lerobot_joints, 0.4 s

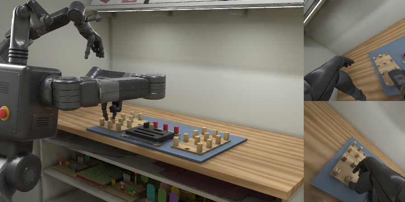R joints 100 34 -89 121 55 -96 96, 483 -94 72, 0 0 -100, 98 -20 0, 15, tips 14 26 124, 15 68 125, 6 43 74, -9 40 66, -21 39 60. L joints 129 17 -78 85 83 -100 67, 514 18 345, 0 0 -100, -100 0 0, 96, tips 15 12 123, 21 -106 124, 4 -106 125, -13 -107 122, -28 -104 102. Torso joints 186. Base. Camera -835 -1013 466, 87 46 -19, 48 -88 2
{"right_j1.pos": 100.1, "right_j2.pos": 33.6, "right_j3.pos": -89.1, "right_j4.pos": 120.6, "right_j5.pos": 54.6, "right_j6.pos": -95.8, "right_j7.pos": 96.2, "right_grip.pos": 16, "right_thumb_x.pos": 14.4, "right_thumb_y.pos": 25.6, "right_thumb_z.pos": 124.3, "right_index_x.pos": 15.3, "right_index_y.pos": 68.3, "right_index_z.pos": 125.5, "right_middle_x.pos": 6.3, "right_middle_y.pos": 43.3, "right_middle_z.pos": 73.7, "right_ring_x.pos": -9.5, "right_ring_y.pos": 40.3, "right_ring_z.pos": 65.8, "right_little_x.pos": -21.5, "right_little_y.pos": 39.2, "right_little_z.pos": 59.6, "left_j1.pos": 129.4, "left_j2.pos": 17.1, "left_j3.pos": -77.9, "left_j4.pos": 85.4, "left_j5.pos": 82.8, "left_j6.pos": -99.6, "left_j7.pos": 67.1, "left_grip.pos": 100, "left_thumb_x.pos": 15.1, "left_thumb_y.pos": 12.0, "left_thumb_z.pos": 123.1, "left_index_x.pos": 21.1, "left_index_y.pos": -105.7, "left_index_z.pos": 124.2, "left_middle_x.pos": 4.0, "left_middle_y.pos": -106.2, "left_middle_z.pos": 125.3, "left_ring_x.pos": -12.5, "left_ring_y.pos": -106.9, "left_ring_z.pos": 121.5, "left_little_x.pos": -28.1, "left_little_y.pos": -104.4, "left_little_z.pos": 102.2, "t1.pos": 186.1, "forward.pos": 0.0, "left.pos": 0.0, "turn_left.pos": 0.0}

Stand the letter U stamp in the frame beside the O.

{"right_j1.pos": 98.5, "right_j2.pos": 33.7, "right_j3.pos": -90.1, "right_j4.pos": 120.7, "right_j5.pos": 52.5, "right_j6.pos": -95.0, "right_j7.pos": 96.8, "right_grip.pos": 8, "right_thumb_x.pos": 15.4, "right_thumb_y.pos": 30.6, "right_thumb_z.pos": 124.3, "right_index_x.pos": 15.3, "right_index_y.pos": 63.0, "right_index_z.pos": 125.5, "right_middle_x.pos": 6.1, "right_middle_y.pos": 43.7, "right_middle_z.pos": 73.1, "right_ring_x.pos": -9.5, "right_ring_y.pos": 40.3, "right_ring_z.pos": 65.4, "right_little_x.pos": -21.4, "right_little_y.pos": 38.6, "right_little_z.pos": 59.8, "left_j1.pos": 129.4, "left_j2.pos": 17.1, "left_j3.pos": -77.9, "left_j4.pos": 85.4, "left_j5.pos": 82.7, "left_j6.pos": -99.6, "left_j7.pos": 67.1, "left_grip.pos": 100, "left_thumb_x.pos": 15.1, "left_thumb_y.pos": 12.0, "left_thumb_z.pos": 123.1, "left_index_x.pos": 21.1, "left_index_y.pos": -105.7, "left_index_z.pos": 124.2, "left_middle_x.pos": 4.0, "left_middle_y.pos": -106.2, "left_middle_z.pos": 125.3, "left_ring_x.pos": -12.5, "left_ring_y.pos": -106.9, "left_ring_z.pos": 121.5, "left_little_x.pos": -28.1, "left_little_y.pos": -104.4, "left_little_z.pos": 102.2, "t1.pos": 186.1, "forward.pos": 0.0, "left.pos": 0.0, "turn_left.pos": 0.0}
